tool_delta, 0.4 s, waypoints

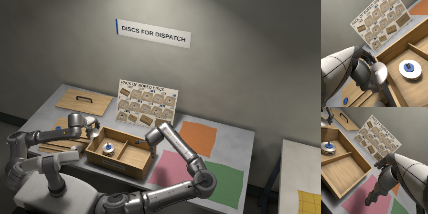R -22 1307 1075, 0 100 0, 3 0 100, 104, tips 9 -10 133, 25 112 135, 6 113 135, -11 113 131. L -391 1387 1257, 1 100 3, -39 3 -92, 67, tips 11 -5 134, 25 -89 135, 7 -88 135, -11 -47 60. Base. Camera 1539, 1 68 73, 100 -2 0

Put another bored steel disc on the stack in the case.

R499500500 L594504508500500500485t498486500i499506500m500506499r500501500 B500500500
